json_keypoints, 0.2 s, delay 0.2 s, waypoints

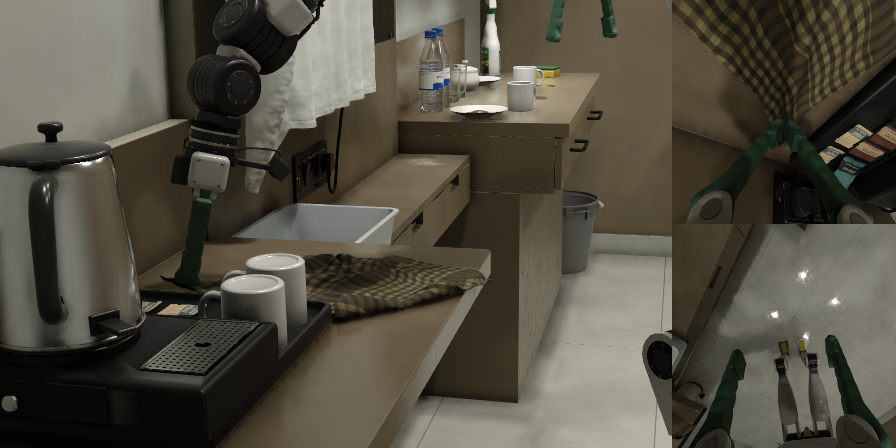R 512 24 1010, 0 0 -100, 0 -100 0, 124. L 139 986 778, 0 25 -97, -93 35 9, 1. Camera -1189 1466 1182, 86 -45 -24, -47 -88 -3
{"right": {"points": [512.1, 23.6, 1130.2, 512.2, 95.5, 1010.1, 512.3, -48.5, 1010.2]}, "left": {"points": [139.1, 955.3, 894.0, 128.9, 989.4, 778.9, 148.6, 982.0, 776.9]}}

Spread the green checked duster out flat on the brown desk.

{"right": {"points": [512.1, 23.3, 1130.2, 512.1, 95.3, 1010.2, 512.2, -48.7, 1010.2]}, "left": {"points": [147.3, 959.9, 884.1, 137.8, 998.6, 770.3, 159.8, 990.1, 768.1]}}
